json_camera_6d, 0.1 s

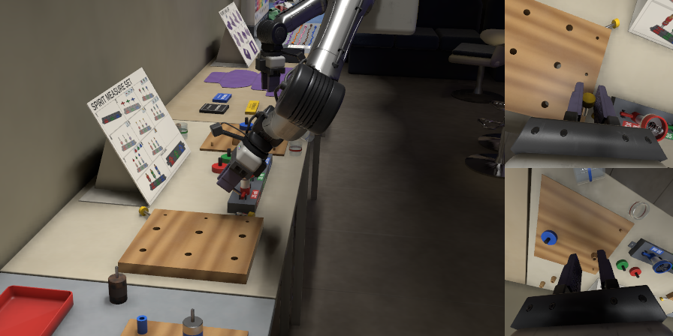R 57 -262 2098, -2 93 36, 45 33 -83, 28. L -61 33 1527, -62 73 28, 0 -36 93, 20. Base. Camera 701, 2 -93 -36
{"right": {"position": [0.057, -0.262, 2.098], "rotation": [0.892, -0.147, 0.428, 0.452, 0.331, -0.828], "gripper": 0.028}, "left": {"position": [-0.061, 0.033, 1.527], "rotation": [-0.785, -0.579, -0.220, 0.003, -0.358, 0.934], "gripper": 0.020}, "base": [0.000, 0.000, 0.000]}

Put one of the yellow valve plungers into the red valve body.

{"right": {"position": [0.057, -0.262, 2.098], "rotation": [0.892, -0.146, 0.428, 0.452, 0.332, -0.828], "gripper": 0.028}, "left": {"position": [-0.046, -0.004, 1.562], "rotation": [-0.565, -0.767, -0.303, -0.008, -0.362, 0.932], "gripper": 0.001}, "base": [0.000, 0.000, 0.000]}
